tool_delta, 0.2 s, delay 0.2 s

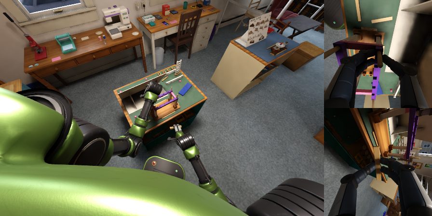R 102 795 279, -14 57 81, -10 -82 56, 7, tips 0 -13 145, 12 12 146, -12 11 146. L -80 753 499, 1 100 3, -52 -2 85, 11, tips 0 15 145, 12 -13 146, -12 -13 146. Base. Camera 934, 0 87 49, 100 0 0

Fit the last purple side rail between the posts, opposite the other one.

R500500500500500500493t500508497i500494498m500493498 L500500507500500500489t500493497i500506498m500506498 B500500500
